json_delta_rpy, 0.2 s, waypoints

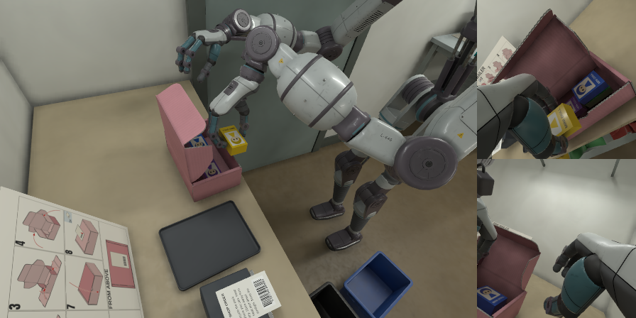R 776 -219 1001, 52 47 -71, 68 28 68, 52, tips 22 22 153, 30 94 154, 5 94 154. L 716 29 938, -13 23 -97, -97 -23 8, 47, tips 22 -26 153, 30 -92 154, 6 -93 154. Base. Camera 892 565 1474, -24 -62 -75, -96 28 7

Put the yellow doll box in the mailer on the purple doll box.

{"right": {"position": {"x": 0.1, "y": 0.4, "z": 0.2}, "rotation": {"roll": -0.3, "pitch": 0.1, "yaw": 0.2}, "thumb": {"thumb_x": 0.1, "thumb_y": -0.1, "thumb_z": 0.0}, "index": {"index_x": 0.0, "index_y": -0.3, "index_z": 0.0}, "middle": {"middle_x": 0.1, "middle_y": 1.5, "middle_z": 0.3}}, "left": {"position": {"x": 22.1, "y": 5.4, "z": -7.5}, "rotation": {"roll": -0.2, "pitch": 0.2, "yaw": -1.1}, "grip": 0.27, "thumb": {"thumb_x": 0.7, "thumb_y": -7.1, "thumb_z": -1.1}, "index": {"index_x": -0.3, "index_y": 4.2, "index_z": -0.6}, "middle": {"middle_x": 0.0, "middle_y": 1.3, "middle_z": -0.5}}, "base": {"forward": 0.2, "left": -0.1, "turn_left": 0.0}}
